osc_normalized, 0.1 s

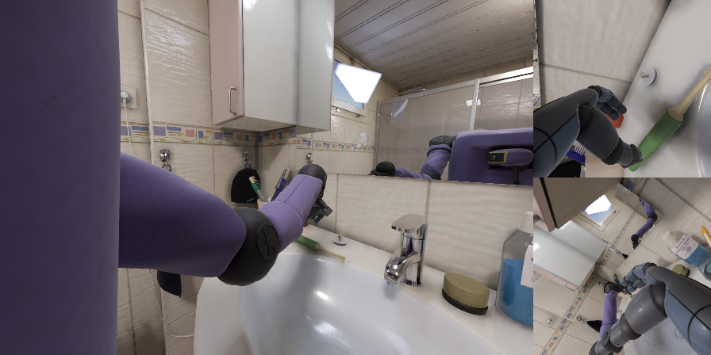R 451 -48 290, -33 93 16, 93 35 -14, 83, tips 17 -11 104, 26 92 107, 7 92 107. L 680 437 88, -2 50 -87, -100 -6 -1, 56, tips 17 -4 106, 26 -76 107, 7 -76 107. Head 52 6. Camera 209 72 297, 62 78 -11, 78 -62 0

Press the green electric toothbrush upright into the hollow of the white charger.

[0.000, 0.000, 0.000, 0.000, 0.000, 0.000, -1.00, 0.000, 0.000, 0.000, 0.000, 0.000, 0.000, 0.000, 0.000, 0.000, 0.000, 0.000, 0.000, 0.000, 0.000, 0.000, -0.35, 0.000, 0.000, 0.000, 0.000, 0.000, 0.000, 0.000, 0.000, 0.000, 0.000, 0.000]
